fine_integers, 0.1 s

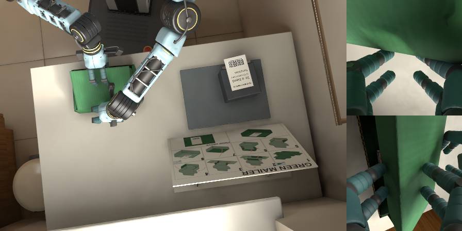R 432 42 919, 40 8 -91, 90 17 40, 45, tips 18 -30 131, 19 31 131, -19 32 131, -19 -30 131. L 563 59 859, 8 -40 -92, -17 90 -40, 26, tips 19 21 131, 19 -21 131, -19 -21 131, -19 21 131. Base. Camera 685 307 2134, -12 -1 -99, -10 99 0
43223,4213,91936,18149,21896,4667,4512,1812,-3033,13096,1857,3099,13107,-1857,3155,13114,-1857,-3005,13102,56300,5854,85871,-2764,30207,-6356,2561,1893,2126,13100,1857,-2055,13107,-1857,-2075,13129,-1857,2131,13140,0,0,0

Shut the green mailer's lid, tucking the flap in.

42449,3978,90774,18122,21871,4704,4425,1797,-2885,13082,1857,3083,13088,-1857,3147,13066,-1857,-2833,13097,56051,5825,85628,-2834,30202,-6345,2655,1889,2224,13198,1857,-1968,13040,-1857,-2068,13134,-1857,2124,13145,12,-15,-2
